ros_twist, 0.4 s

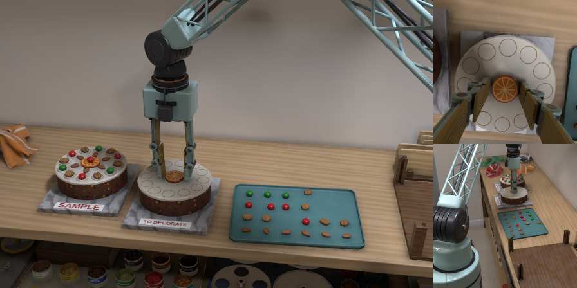R 480 789 100, 0 0 -100, -8 -100 0, 57. Camera -780 504 883, 87 12 -48, 13 -99 0

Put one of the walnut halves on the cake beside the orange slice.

twist: {linear: {x: 0.002, y: -0.002, z: 0.020}, angular: {x: 0.00, y: 0.00, z: 0.00}}
gripper: {position: 0.065}
